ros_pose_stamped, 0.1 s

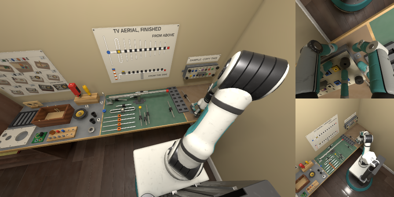R 347 -337 70, 0 0 -100, 100 1 0, 64, tips 0 -40 147, 38 -12 147, 24 33 147, -24 32 147, -38 -12 147. Base. Camera 16 168 758, 63 -15 -77, -23 -97 0
pose: {position: {x: 0.3467, y: -0.3366, z: 0.0697}, orientation: {x: -0.702, y: -0.712, z: 0.002, w: 0.000}}
gripper: {position: 0.0639}
thumb: {thumb_x: 0.0000, thumb_y: -0.0397, thumb_z: 0.1471}
index: {index_x: 0.0382, index_y: -0.0120, index_z: 0.1466}
middle: {middle_x: 0.0238, middle_y: 0.0327, middle_z: 0.1468}
ring: {ring_x: -0.0236, ring_y: 0.0320, ring_z: 0.1465}
little: {little_x: -0.0381, little_y: -0.0124, little_z: 0.1470}
base: {forward: 0.0000, left: 0.0000, turn_left: 0.000}

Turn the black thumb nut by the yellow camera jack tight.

pose: {position: {x: 0.3412, y: -0.3385, z: 0.0689}, orientation: {x: -0.528, y: -0.850, z: 0.001, w: 0.000}}
gripper: {position: 0.0641}
thumb: {thumb_x: 0.0000, thumb_y: -0.0398, thumb_z: 0.1470}
index: {index_x: 0.0388, index_y: -0.0127, index_z: 0.1467}
middle: {middle_x: 0.0238, middle_y: 0.0323, middle_z: 0.1471}
ring: {ring_x: -0.0240, ring_y: 0.0320, ring_z: 0.1469}
little: {little_x: -0.0380, little_y: -0.0119, little_z: 0.1470}
base: {forward: -0.0002, left: 0.0001, turn_left: 0.000}
